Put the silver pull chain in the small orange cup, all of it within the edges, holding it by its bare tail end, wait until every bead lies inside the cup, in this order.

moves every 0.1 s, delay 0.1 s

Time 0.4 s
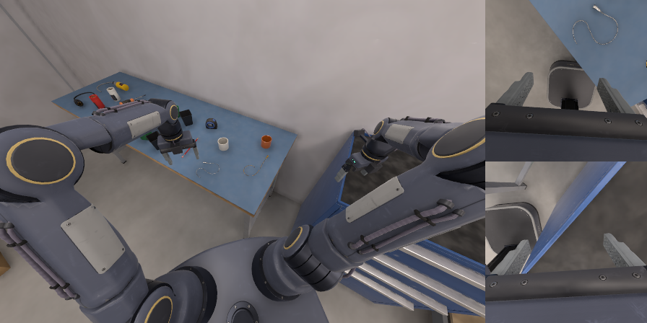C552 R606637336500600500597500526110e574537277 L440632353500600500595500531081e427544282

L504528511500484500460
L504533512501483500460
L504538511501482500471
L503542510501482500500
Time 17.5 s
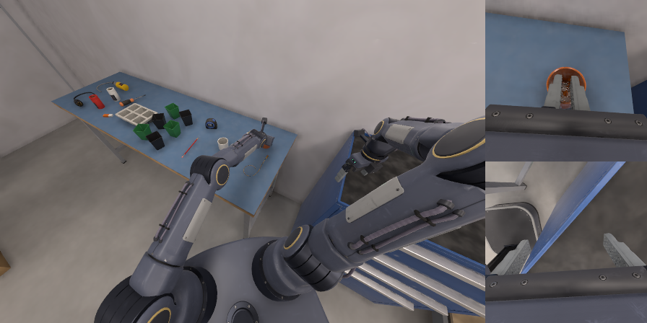C552 R606637336500600500597500526110e574537277 L534664419534564569589500455012e475599316

L499497498
L498493497
L497485496
L497476494
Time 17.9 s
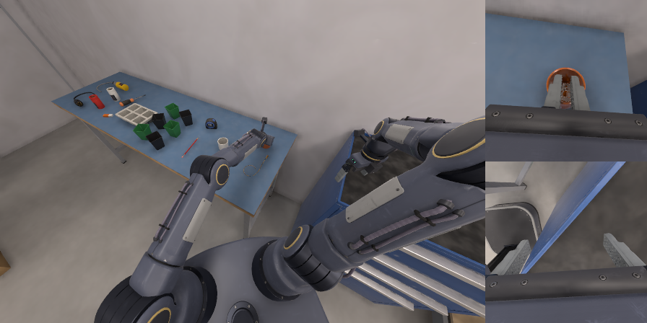C552 R606637336500600500597500526110e574537277 L534663419534564569589500455012e475598315

L496465491500500500540
L494455488500500500540e489463492
L493450486500500500540e487461490
L493453485500500500540
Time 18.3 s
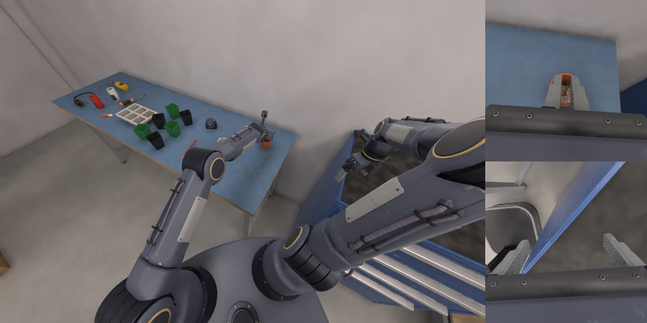C552 R606637336500600500597500526110e574537277 L532647415534564569589500455023e470582312

L494464486500500500540
L494476489500500500540
L495487492499500500540
L497494495500500500540
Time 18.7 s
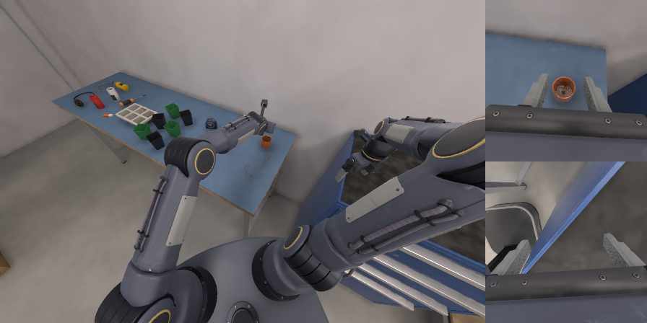C552 R606637336500600500597500526110e574537277 L530634411534564569589500455052e467572308

L499498497500500500540
L500499499500500500540
L500498499500500500540
L499499499500500500526
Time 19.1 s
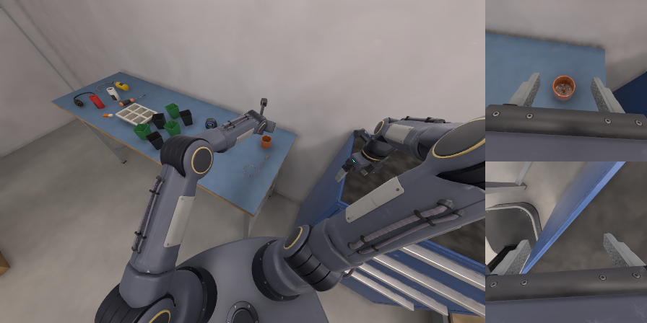C552 R606637336500600500597500526110e574537277 L529634410534564569589500455083e467572308

hold
hold
hold
hold
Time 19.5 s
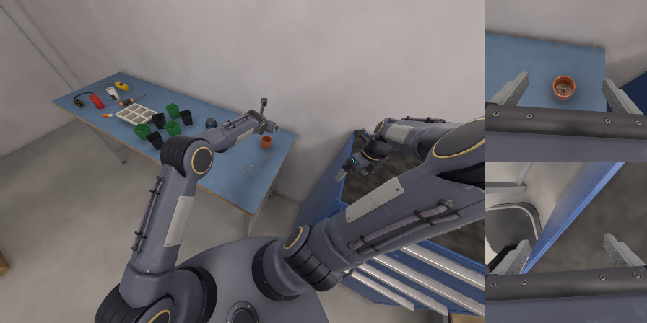C552 R606637336500600500597500526110e574537277 L529634410534564569589500455109e467572308

hold
hold
hold
hold
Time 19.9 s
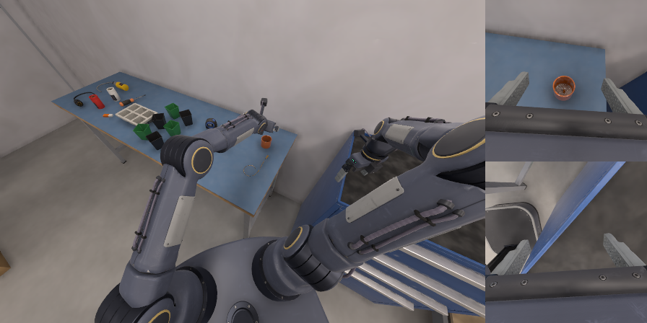C552 R606637336500600500597500526110e574537277 L529634410534564569589500455109e467572308

hold
hold
hold
hold
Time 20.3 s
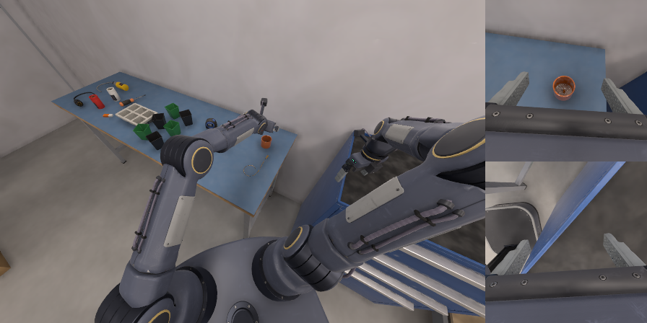C552 R606637336500600500597500526110e574537277 L529634410534564569589500455109e467572308

hold
hold
hold
hold
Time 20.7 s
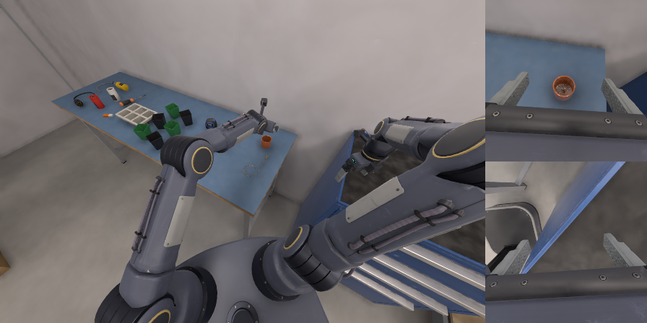C552 R606637336500600500597500526110e574537277 L529634410534564569589500455109e467572308

done
